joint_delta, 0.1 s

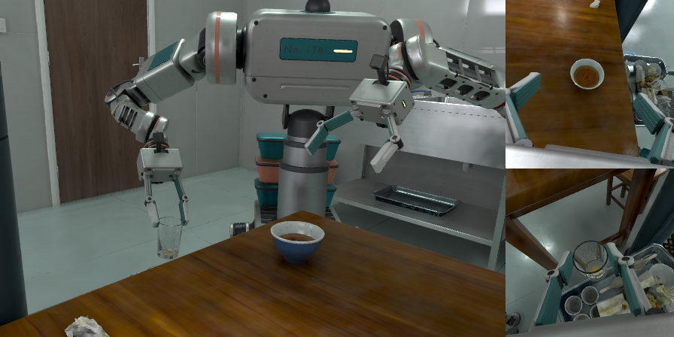R joints -31 55 11 136 -156 44 -2, 457 -360 737, 71 29 -65, 44 -90 8, 56. L joints 81 29 -71 111 -142 73 6, 619 -23 921, 43 -58 -69, -80 -60 0, 144. Torso joints 207. Camera 1373 -194 1093, -97 2 -25, 1 100 3

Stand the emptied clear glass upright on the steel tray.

R370381557492519418432490 L499500500500499500501500
